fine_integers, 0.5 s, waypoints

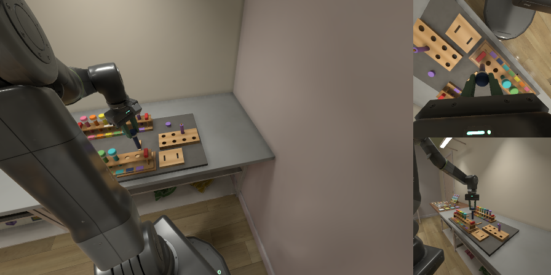R 421 -213 199, 0 -1 -100, -27 96 -1, 29. Base. Camera -114 -60 654, 48 -51 -71, -73 -68 0
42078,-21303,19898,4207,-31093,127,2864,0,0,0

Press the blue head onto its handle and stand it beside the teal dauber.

44061,-15583,18410,4936,-30994,-38,1829,-6,-12,1
